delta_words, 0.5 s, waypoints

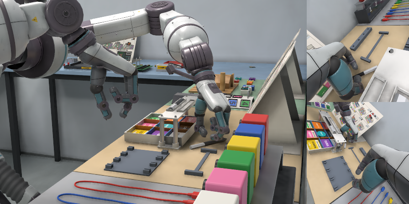R -93 251 961, -1 100 0, 96 1 27, 6, tips 22 39 153, 24 77 154, 9 54 93. L 154 388 1153, -11 99 -7, -57 -1 82, 9, tips 24 -37 133, 27 -79 135, 9 -54 93. Base. Camera 406, 0 23 97, 100 2 0

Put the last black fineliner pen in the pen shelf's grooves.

R right 0 open 1t500500500i500500500m500500500 L right 1 down 22 away 1 ccw 1t500500500m500500500 B500500500
